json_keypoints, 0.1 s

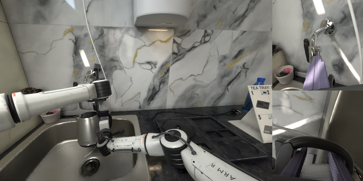R 791 -16 14, 99 -2 -11, -11 -3 -99, 52. L 765 49 256, 94 27 -21, 28 -96 0, 0. Base. Head -18 18. Camera 160 -29 417, 90 -30 -31, -31 -95 0
{"right": {"points": [671.7, -13.9, 27.9, 795.0, -15.1, 50.1, 786.8, -17.0, -21.5]}, "left": {"points": [652.6, 15.9, 281.2, 768.0, 39.0, 255.9, 762.4, 58.2, 255.9]}, "base": [0.0, 0.0, 0.000], "head": [-0.319, 0.315]}

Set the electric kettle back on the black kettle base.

{"right": {"points": [671.2, -14.2, 31.2, 795.7, -16.0, 61.9, 785.0, -16.1, -27.8]}, "left": {"points": [657.1, 12.4, 275.5, 772.5, 35.6, 250.5, 767.0, 54.8, 250.5]}, "base": [-0.1, -0.1, 0.000]}
